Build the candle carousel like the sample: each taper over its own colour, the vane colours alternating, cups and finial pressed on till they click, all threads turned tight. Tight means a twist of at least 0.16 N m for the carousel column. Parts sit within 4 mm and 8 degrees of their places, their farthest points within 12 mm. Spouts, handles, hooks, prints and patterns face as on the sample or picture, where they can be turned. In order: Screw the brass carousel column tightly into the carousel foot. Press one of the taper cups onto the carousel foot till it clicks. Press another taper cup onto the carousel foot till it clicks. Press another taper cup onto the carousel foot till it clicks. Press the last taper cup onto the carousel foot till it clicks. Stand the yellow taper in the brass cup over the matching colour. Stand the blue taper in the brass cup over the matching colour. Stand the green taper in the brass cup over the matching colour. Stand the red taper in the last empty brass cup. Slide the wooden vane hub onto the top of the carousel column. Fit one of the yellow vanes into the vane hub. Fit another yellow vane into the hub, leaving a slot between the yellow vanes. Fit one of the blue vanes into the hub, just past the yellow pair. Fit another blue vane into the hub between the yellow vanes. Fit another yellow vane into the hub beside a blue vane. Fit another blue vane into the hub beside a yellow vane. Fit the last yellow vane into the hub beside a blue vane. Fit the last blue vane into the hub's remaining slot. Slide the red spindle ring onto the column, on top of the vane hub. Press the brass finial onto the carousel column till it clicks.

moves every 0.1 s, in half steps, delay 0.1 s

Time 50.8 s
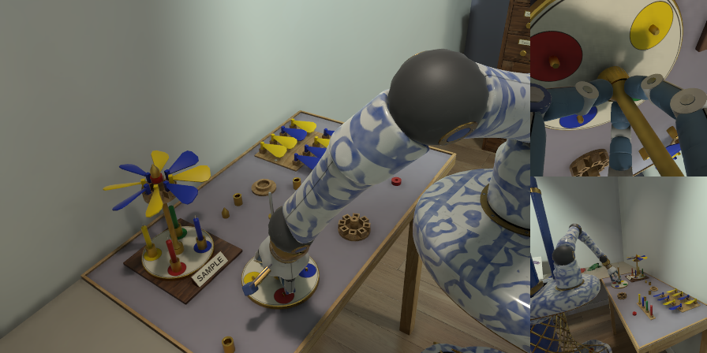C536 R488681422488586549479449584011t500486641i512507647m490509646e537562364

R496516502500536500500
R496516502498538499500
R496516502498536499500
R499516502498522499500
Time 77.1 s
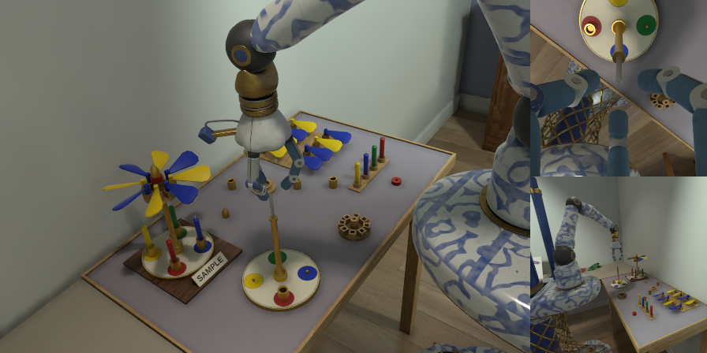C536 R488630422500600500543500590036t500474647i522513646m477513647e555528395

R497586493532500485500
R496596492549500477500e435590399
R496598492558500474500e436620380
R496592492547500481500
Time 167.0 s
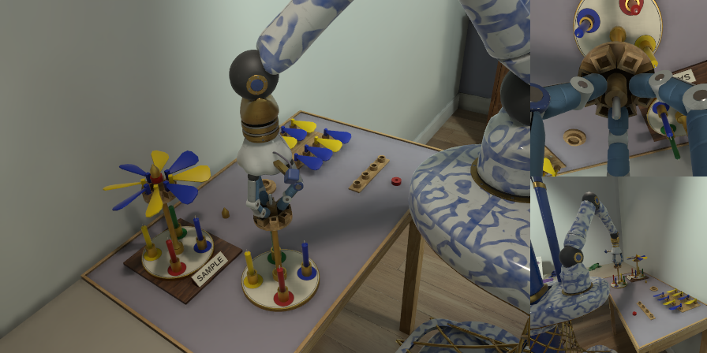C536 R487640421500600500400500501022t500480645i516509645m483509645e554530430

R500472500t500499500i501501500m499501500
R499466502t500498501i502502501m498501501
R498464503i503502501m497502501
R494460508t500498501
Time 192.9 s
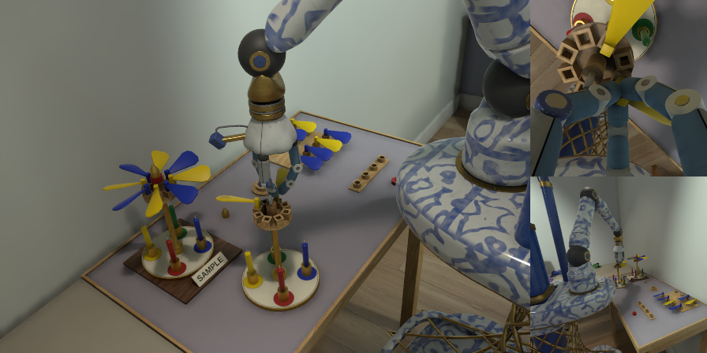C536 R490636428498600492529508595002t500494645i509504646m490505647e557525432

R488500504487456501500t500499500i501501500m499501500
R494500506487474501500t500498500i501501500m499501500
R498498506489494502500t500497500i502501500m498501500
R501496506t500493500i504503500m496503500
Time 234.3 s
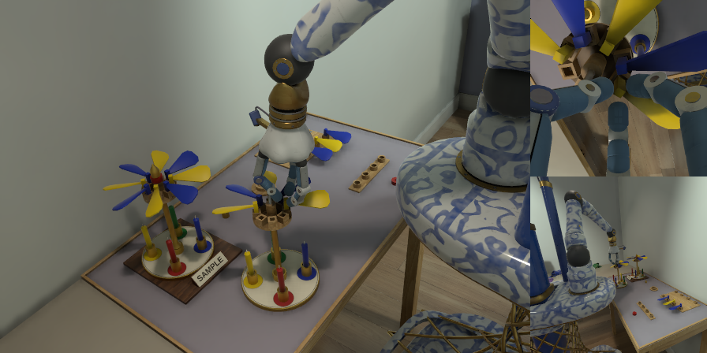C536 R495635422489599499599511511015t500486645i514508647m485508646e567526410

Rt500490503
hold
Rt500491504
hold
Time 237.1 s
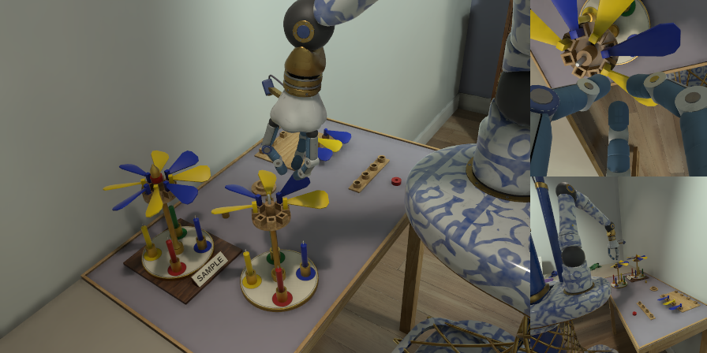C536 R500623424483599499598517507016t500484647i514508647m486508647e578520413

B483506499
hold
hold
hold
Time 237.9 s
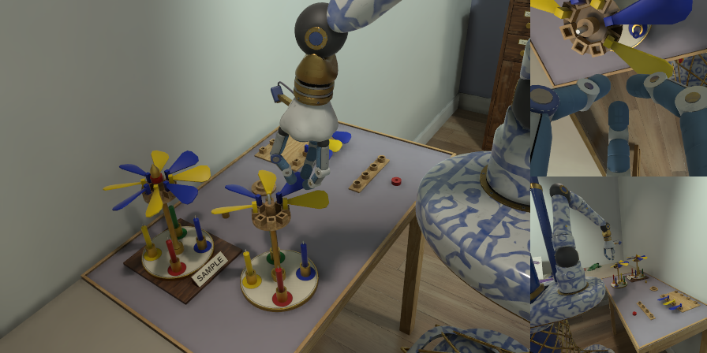C536 R502623419483599499598517506016t500484647i514508647m486508647e582520405

R505506549498504499500
R507514584498514496500
R507520608497524493500
R507526623497530493500
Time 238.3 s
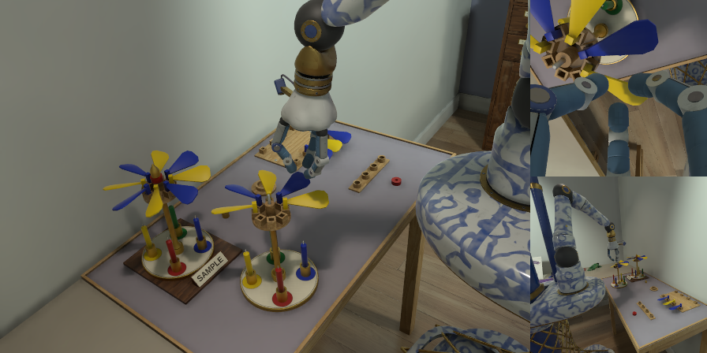C536 R504626432485599499599515499020t500482647i516509647m484509647e579521407

R507532627497534493500
R505536626498536492500
R502540626498536492500
R500544625498534492500
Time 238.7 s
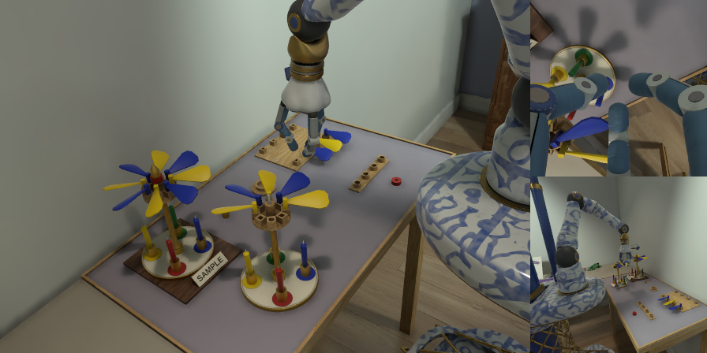C536 R505633460491600499596509474020t500482647i516509647m484509647e563527411

R502548624498534492500
R503550622500536493500
R502554624502536494500
R501558621502530494500
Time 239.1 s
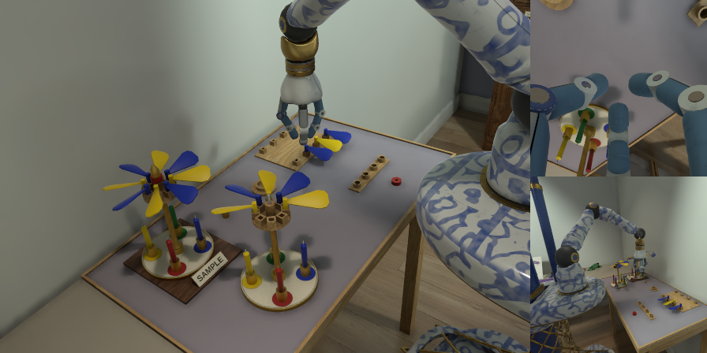C536 R506644487497600499586502449020t500482647i516509647m484509647e544539423

R503562618502522497500
R504566616503512499500
R504570613
R505570607
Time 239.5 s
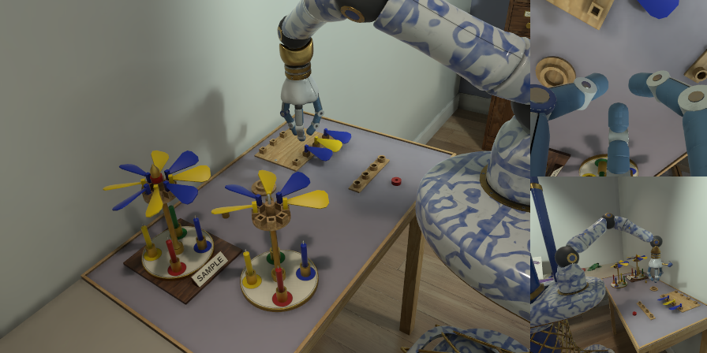C536 R507658512500600499578499438020t500482647i516509647m484509647e533556442

R506568595
R505556568
R502538540
R499518516
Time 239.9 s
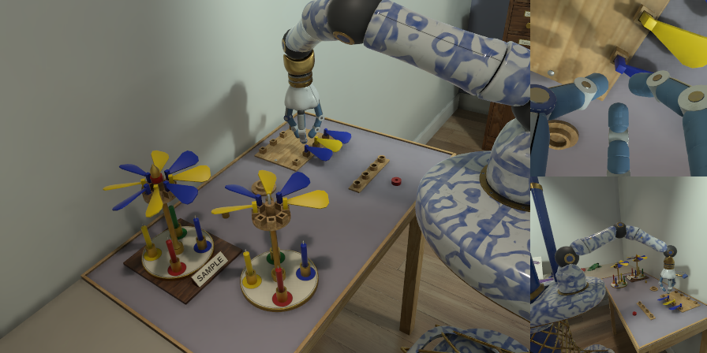C536 R509672530500600499578499438020t500482647i516509647m484509647e531572460

hold
hold
R500498500
R500502500
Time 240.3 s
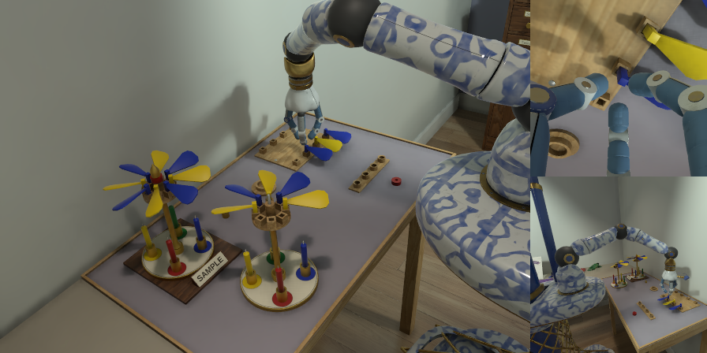C536 R508674531500600500579500438020t500482647i516509647m484509647e532574462

R500514500
R502528501
R502530501
R500524500
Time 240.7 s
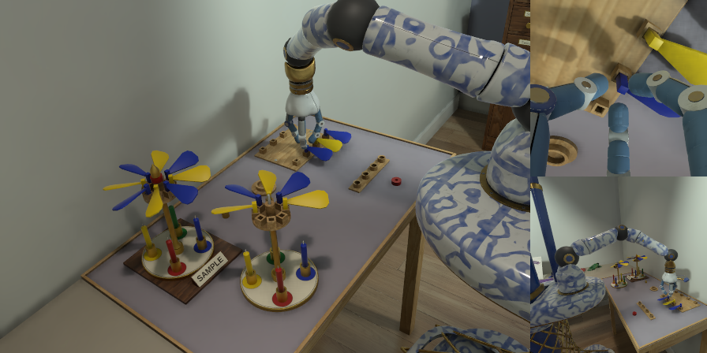C536 R509678531500600500578500438020t500482647i516509647m484509647e531575463

R500512500
hold
hold
Rt500504500i497499500m502499500
Rt500506500i495497500m504498500
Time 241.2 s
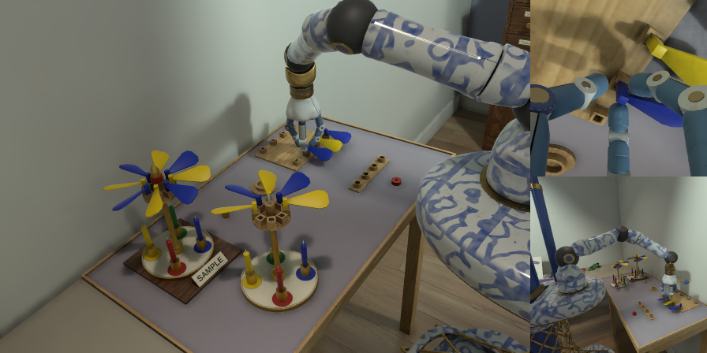C536 R509680532500600500578500438020t500482647i516509647m484509647e531577464

Rt500506500m504498500
Rt500506500i495497500m505497500
Rt500506500i495497500m505497500
Rt500506500i495497500m505497500
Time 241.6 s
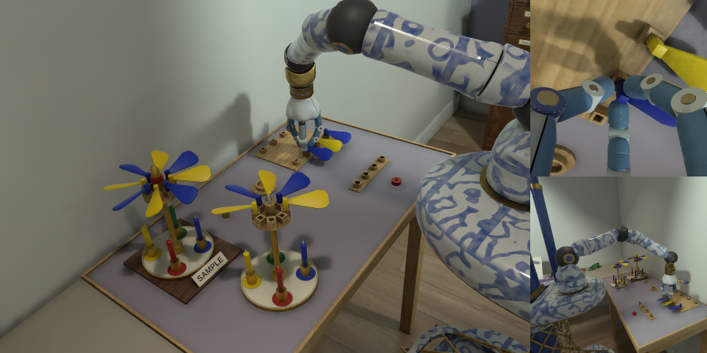C536 R509680532500600500579500438010t500488647i511506647m488507647e531577464

Rt500506499i499500499m500500499
Rt500503498i494498497m505498497
Rt500505496i490495494m510495494
Rt500505496i488494493m512494493
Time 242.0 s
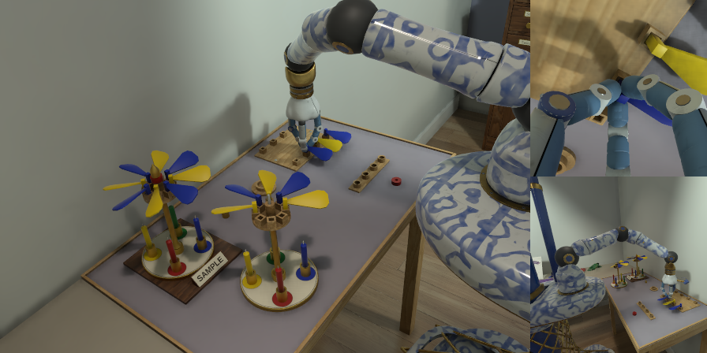C536 R509680532500600500579500438004t500494647i510505647m489506647e531577464

Rm511495494
hold
hold
R500480500e497494491
R500460500
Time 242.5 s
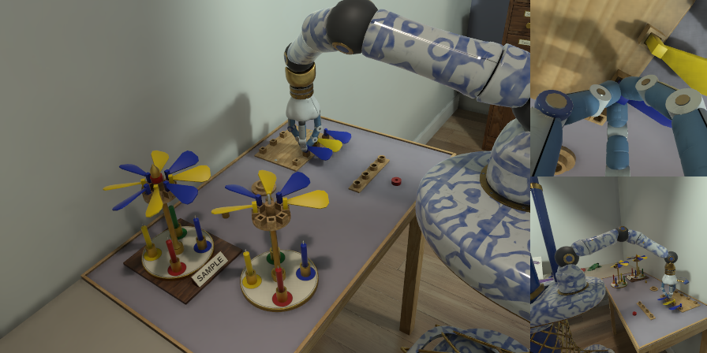C536 R509680532500600500579500438002t500494646i509504646m490504646e531577464

R499458497
R499464490
R495462468500492500500
R491460441501476498500
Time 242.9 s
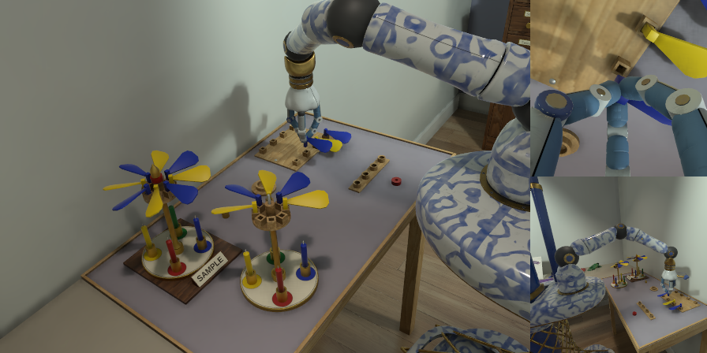C536 R508672531499600500579500438002t500494646i509504646m490504646e531573461

R491454417501446498500
R490450407498418499500i489497494m511497495
R491450405498400499500
R491454410499392497500
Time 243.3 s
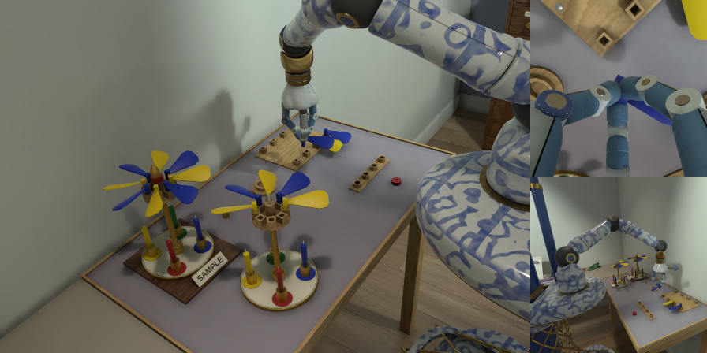C536 R506662515500600501596501471002t500494645i509504646m490504646e533559448

R491456412499390497500
R493456413499390497500
R495456415497392498500
R493458416497392498500
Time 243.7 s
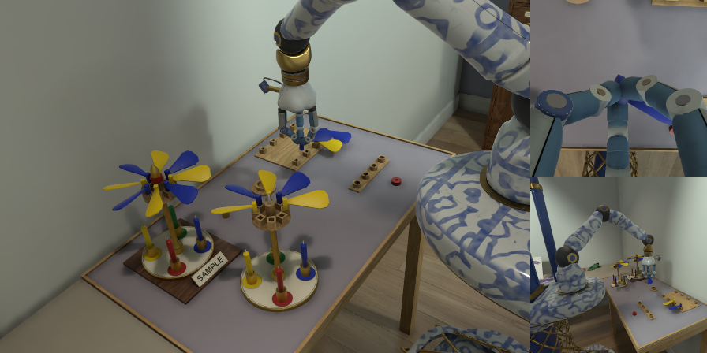C536 R504652495500600502587499550002t500494645i509504646m490505646e541543438

R491456417499392497500
R491456417499394497500
R489454416498392496500
R488454417498390496500e542470477
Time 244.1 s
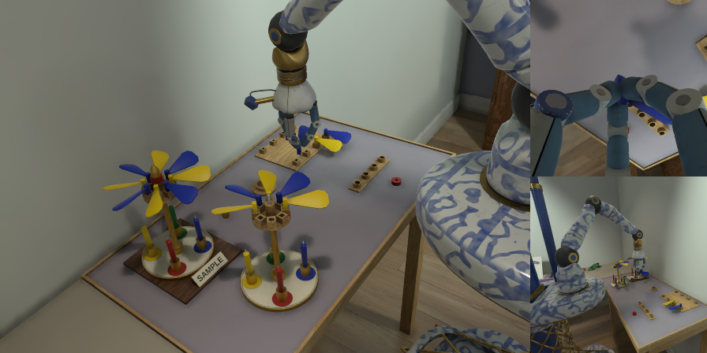C536 R503643477501600502524498597002t500494645i509504646m490505646e552533431

R485456418497392498500e538476480
R483456417497392498500
R481456417498392496500t500503498i488497494m512497494
R480456419498394496500
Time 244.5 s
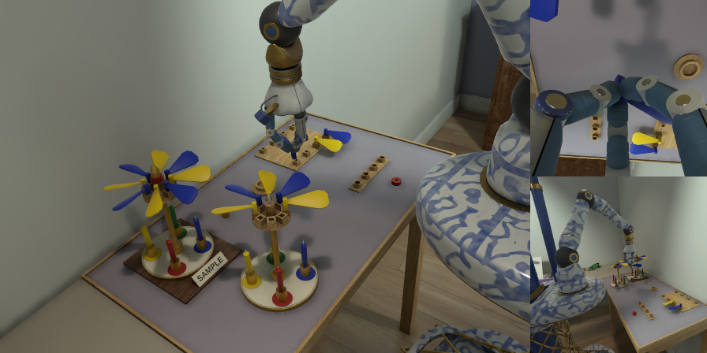C536 R499633459501600502445499584002t500494645i509504646m490505646e561527427

R477458420498394496500
R472458419498392496500
R468462418498392496500
R465470419497394498500
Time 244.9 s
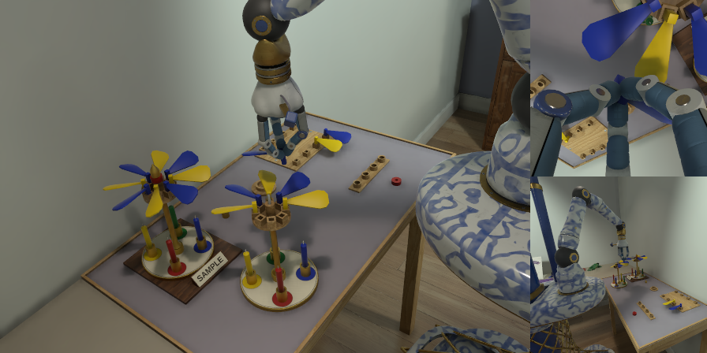C536 R494624441502600503402501518002t500494645i509504646m490505646e565524425

R463482418495398497500
R461496421498408496500t500503499
R464524435499428497500
R472548452498450499500
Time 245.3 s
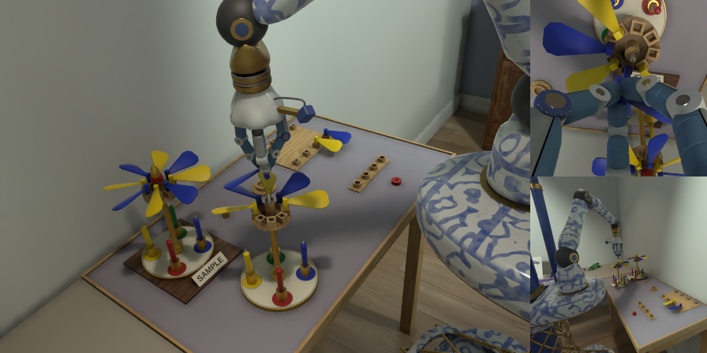C536 R486620423502600503416504445002t500494645i509504646m490505646e560527423

R485554473497472501500e469520489
R495544489497488501500
R501526498
hold
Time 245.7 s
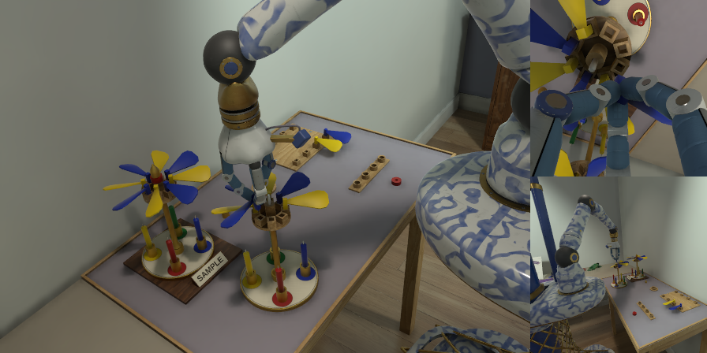C536 R482630416503600503433504426002t500494646i509504646m490505646e554531421

hold
hold
R502508501501502498500
R502514501499504497500
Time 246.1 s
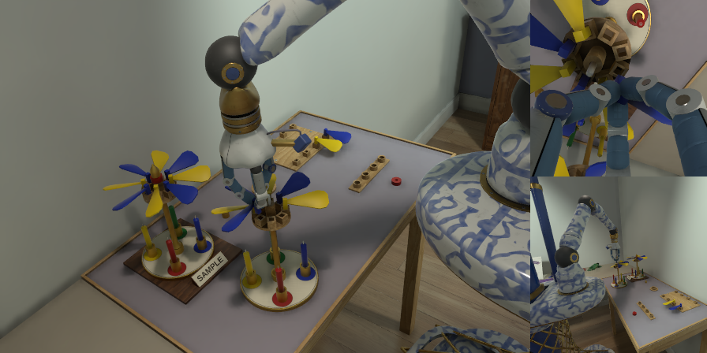C536 R482631416502600502433503426002t500494646i509504646m490505646e553531421

R502514501m512498494
R502512501
R500512500505500496500
R498512499509500494500
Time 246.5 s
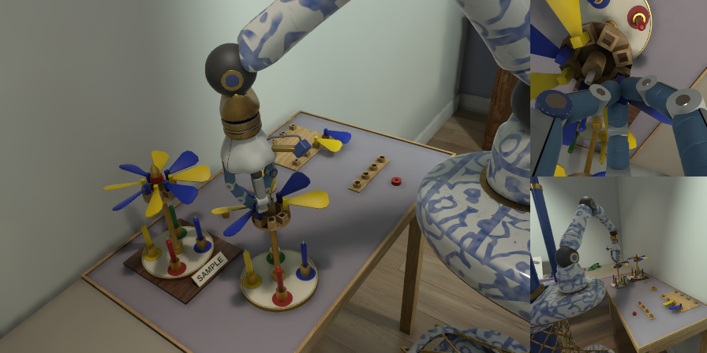C536 R483634416504600502432504427002t500494646i509504646m490505646e552532421

hold
R500504500
R502504501501500498500t500502499
hold
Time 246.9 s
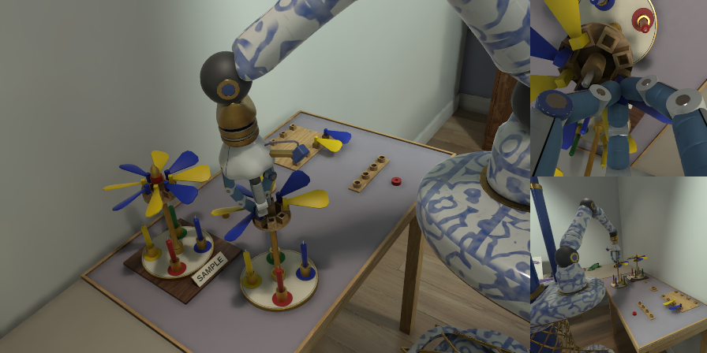C536 R483636416506600506432509427002t500494646i509504646m490505646e550534419

hold
R500500500504496498500i491498496m509498496
R501500498505492496500t500501500i497499499m503499499
R499500497508490496500t500499500i501500500m499500500
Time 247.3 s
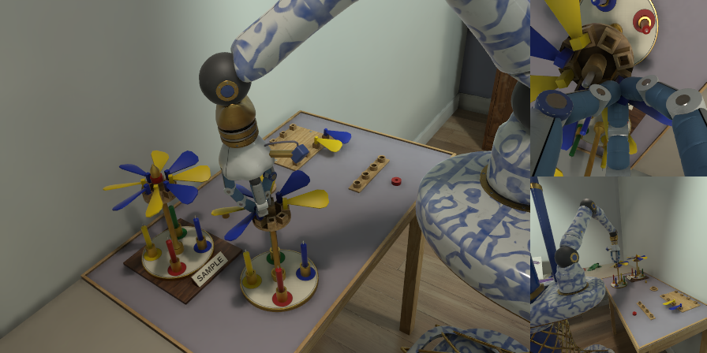C536 R483636416507599507433510426002t500494646i509504646m490505646e549534419

R499500497509492494500t500499500i501501500m499501500
R499500497509498494500t500498500i501501500m499501500
R498500496507502497500t500497500i502502500m498502500
R496496495504502498500t500493500i504503500m496504500
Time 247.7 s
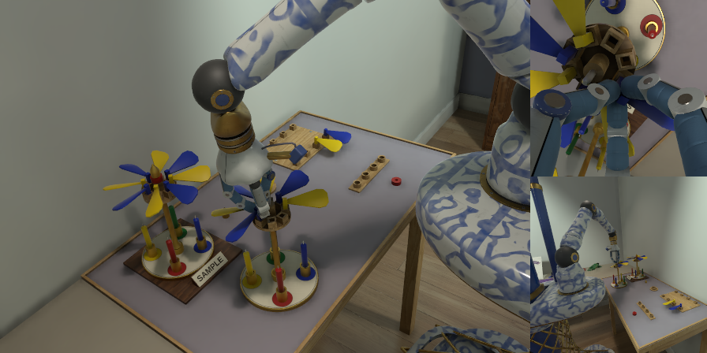C536 R483636416511598514437517424006t500492646i511505647m488505646e548536417

R497492498t500492500m496504500
R497482498499500502500i502502500m497502500
R498474499496500502500t500503501i496499500m503499500
R502480501495500504500t500504501i495498500m504498500
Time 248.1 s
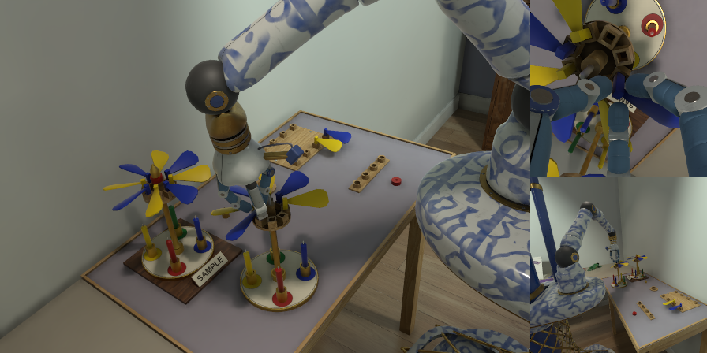C536 R482634415512598515437519425017t500484646i514507647m485509646e547536416

R502492504494500506500t500505500m504498500
R502500504494500506500t500506500i495497500m504497500
R503504502494500506500t500506500i495497500m504497500
R503512502495500504500t500505500i495497500m504497500
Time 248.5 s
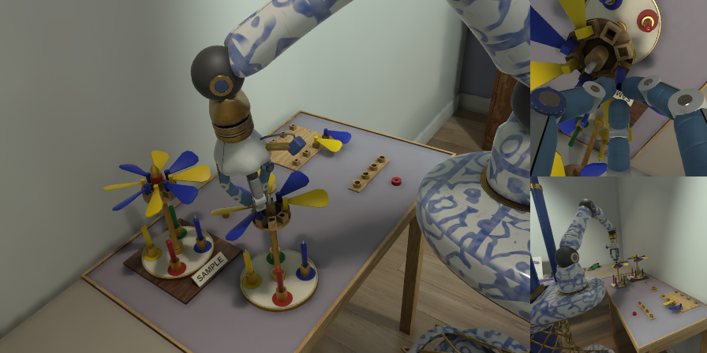C536 R482631415508599511436514424007t500490647i509506647m488507647e550534418

R504520505t500504500i495497500m505498500
R504530505m505498500
R504538505t500503499i498499499m505498500
R503532502t500505497i494497496m504498497
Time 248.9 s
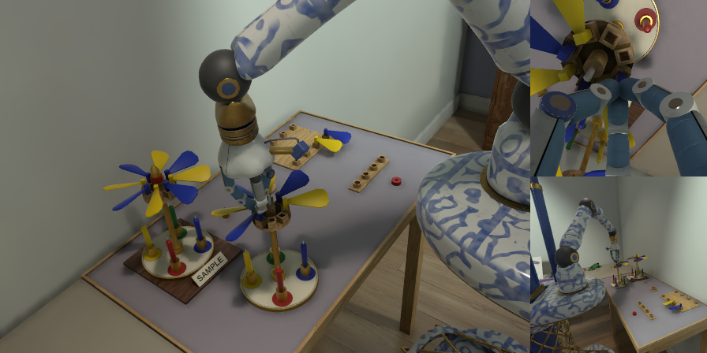C536 R483635416506599509436510424000t500493648i507504648m491504647e550534419

Rt500509495i488495493m508497495
R500510500t500507496i485495492m512497493
Ri485494492m514496493
Rt500505498i488496495m511497495
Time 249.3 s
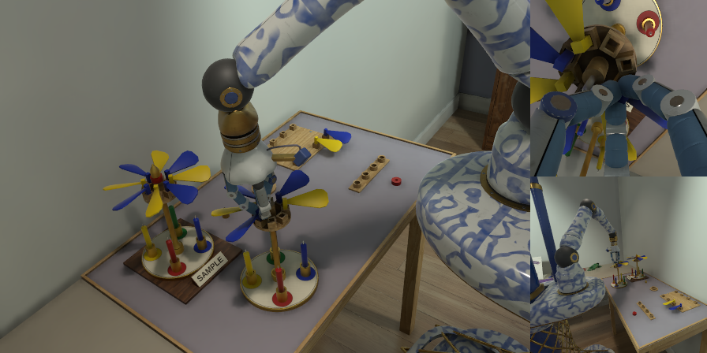C536 R483638416507599509436511424000t500495646i509503648m490503647e549535419

R498506499t500502499i496499498m504499498
Rt500499500i501500500m499500500
R500506500t500499500i501501500m499501500
R500504500t500498500i501501500m498501500
R500502500t500497500i502502500m498502500
R500498500t500492500i505504499m495504500
R502492501t500489500i505505499m495505500
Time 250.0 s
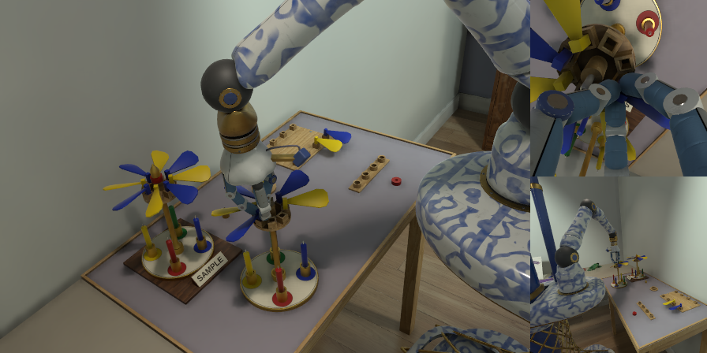C536 R483637416507599509436511424006t500493647i512504649m487504647e549535419

R502488501t500488500i503504499m498504500
R502490501t500489500i500502499m501502499
Rt500490501
Rt500491502
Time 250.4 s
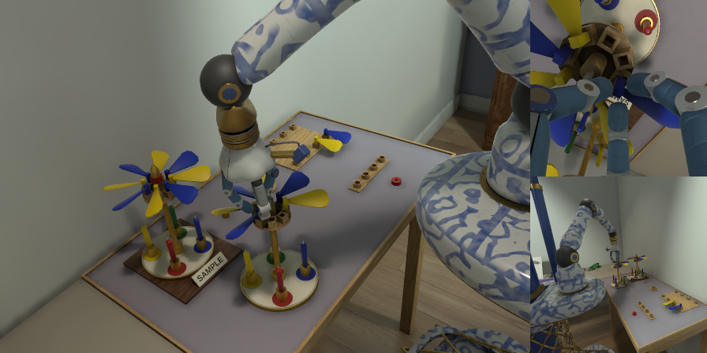C536 R483636416506599509436511424016t500485644i515508647m485508647e550534419

Rt500492503
Rt500493504
hold
Rt500493504
R502500504t500493504
R502490504
R502478504
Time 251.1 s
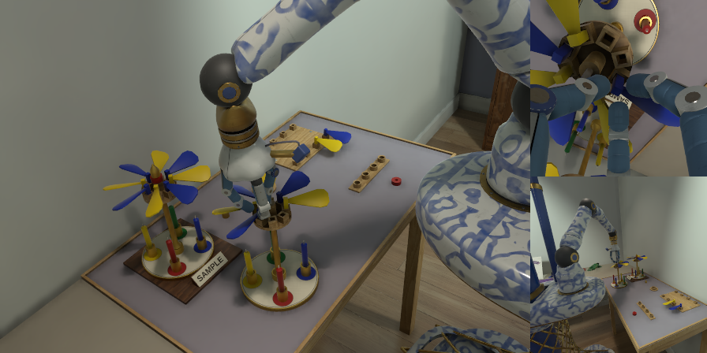C536 R483635416507599509436511424017t500483646i514508647m486508646e550534419

R501470503502502497500t500495503
R498470499507504493500
R494480494507504493500t500501500
R493492493506502494500t500505498
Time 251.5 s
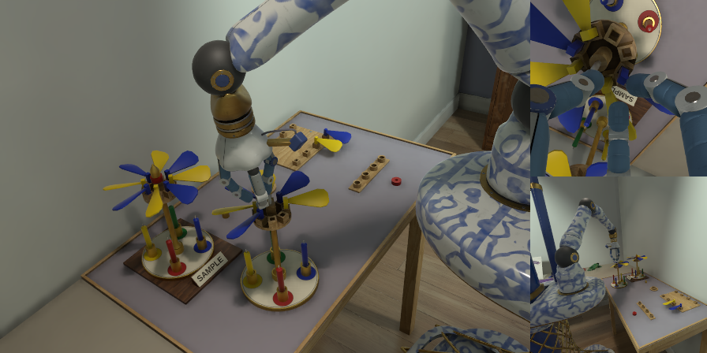C536 R482629416510599511435515425021t500478650i514508647m486508646e551534418

R495496497t500506497
hold
hold
hold
R503488514t500499500i501501500m499501500
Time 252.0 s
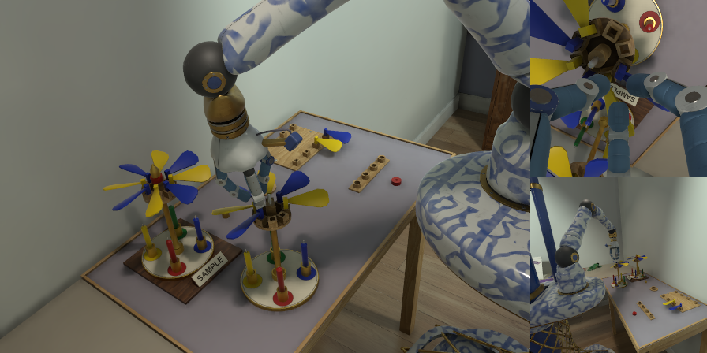C536 R482629415512598513435518426017t500483647i514508647m486508646e549535417

R505478532
R512480565
R518492596t500499500
R523506614
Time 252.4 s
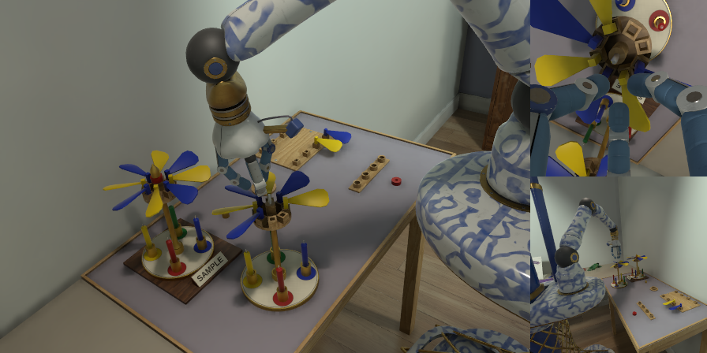C536 R483625422511598513435517426019t500483647i515508647m485509646e551533420

R524516619
R525524620
R527530622500498500500e500502536
R528534617498492499500
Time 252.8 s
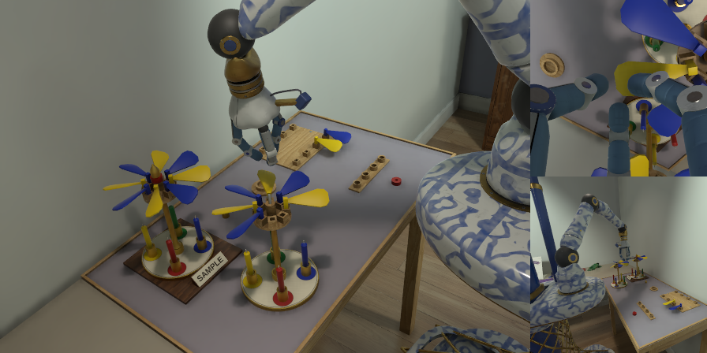C536 R488629448511599513435517426019t500482647i515509647m485509646e554531430

R527538614497482498500
R528542613494460498500
R529544611491442499500
R532546610488432499500
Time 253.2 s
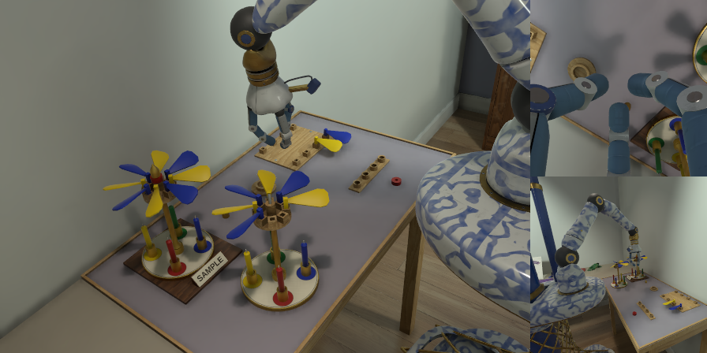C536 R494637473511599511448515416019t500482647i515509647m485509646e553533440

R532548610488428499500
R534552612488426499500
R533552609490426501500
R535554610492426502500
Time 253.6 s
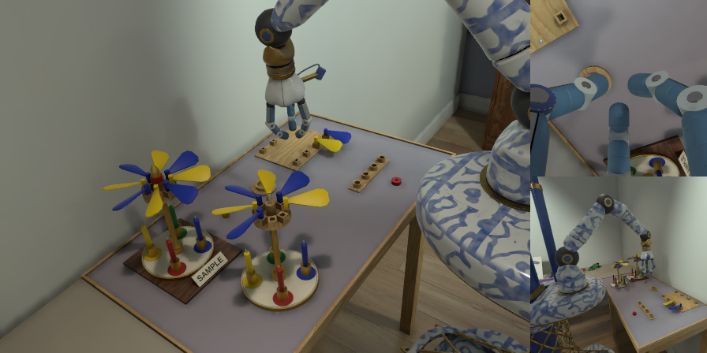C536 R501648497507600507497507400019t500482647i515509647m485509646e554539458

R536554608492426502500
R535554605493426503500
R535556605492428504500e541568593
R535556595495438504500e554578596
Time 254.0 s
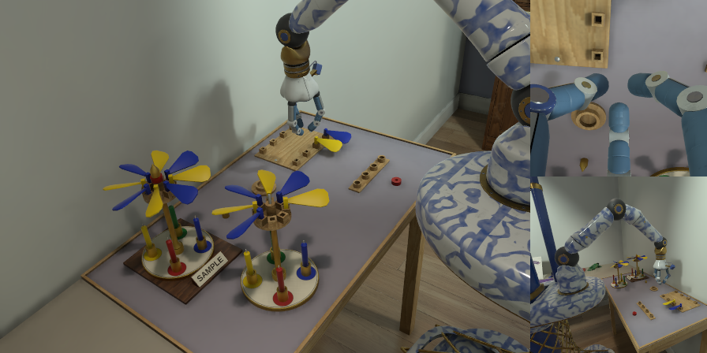C536 R509660521503600503551501414019t500482647i515509647m485509646e559550478

R532554586495452504500e574590595
R523544563498470503500e562580573
R513532538e537552539
R504516512e516524516
